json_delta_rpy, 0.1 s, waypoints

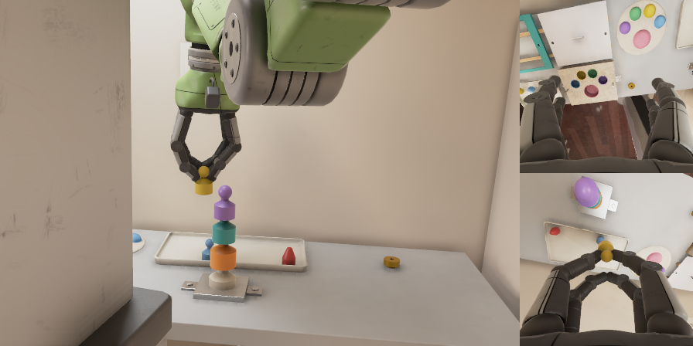R 470 49 936, 6 6 -100, -45 89 3, 8, tips 19 -11 146, 18 13 146, -18 6 143, -18 -5 143. L 387 344 987, 0 0 -100, 0 -100 0, 126, tips 18 74 147, 18 -74 147, -18 -74 147, -18 74 147. Base. Camera -271 -229 1115, 94 24 -23, 26 -97 4

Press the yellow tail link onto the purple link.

{"right": {"position": {"x": -48.0, "y": -43.6, "z": 44.0}, "rotation": {"roll": 0.2, "pitch": 1.9, "yaw": 3.4}, "grip": 0.00, "thumb": {"thumb_x": 0.0, "thumb_y": 20.0, "thumb_z": -10.1}, "index": {"index_x": 0.0, "index_y": -29.6, "index_z": -16.6}, "middle": {"middle_x": 0.0, "middle_y": -21.2, "middle_z": -12.6}, "ring": {"ring_x": 0.0, "ring_y": 21.3, "ring_z": -12.4}}, "left": {"position": {"x": 0.3, "y": -0.2, "z": 0.0}, "rotation": {"roll": 0.1, "pitch": -0.1, "yaw": 0.0}}, "base": {"forward": 0.1, "left": 0.4, "turn_left": 0.0}}
